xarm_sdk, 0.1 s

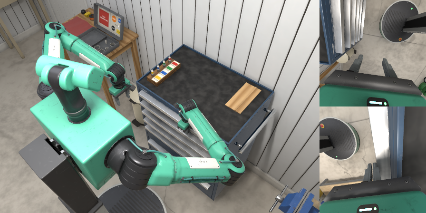R 509 -106 915, -1 0 -100, 100 1 -1, 4. L 375 241 1045, 0 0 -100, -100 0 0, 60. Base. Camera -121 -605 2175, 41 46 -79, 68 -73 -7
right.set_servo_cartesian([509.4, -106.0, 915.2, -179.3, 0.0, 90.5])
right.set_gripper_position(33)
left.set_servo_cartesian([375.2, 240.7, 1045.2, 179.8, -0.1, -89.8])
left.set_gripper_position(463)
base.move(0.0, 0.0, 0.0)

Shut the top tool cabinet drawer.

right.set_servo_cartesian([505.5, -106.7, 917.3, -179.5, 0.0, 90.5])
right.set_gripper_position(61)
left.set_servo_cartesian([375.8, 240.6, 1045.0, 179.7, 0.0, -89.8])
base.move(-0.1, 0.1, 0.0)
